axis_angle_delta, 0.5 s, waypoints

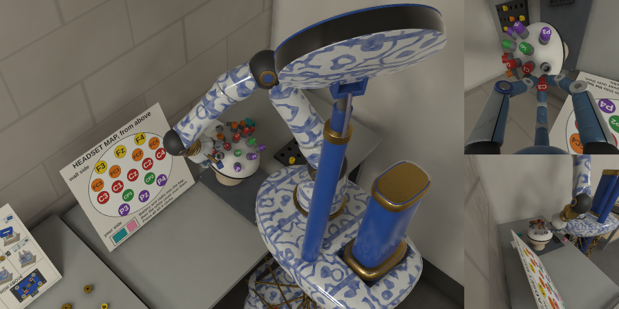R 381 162 1002, 19 -59 -79, 41 77 -48, 14, tips 0 -14 146, 14 7 146, -13 8 146. Base. Camera -493 748 2331, 49 -37 -79, -61 -79 -1

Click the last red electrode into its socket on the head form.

position: -0.4 0.0 -3.3; rotation: -0.94 -0.33 0.01 12.9; gripper: 0.0; thumb: 0.1 1.9 -1.0; index: -2.5 -1.4 -1.7; middle: 2.4 -1.3 -1.8
base: 0.0 0.0 0.0
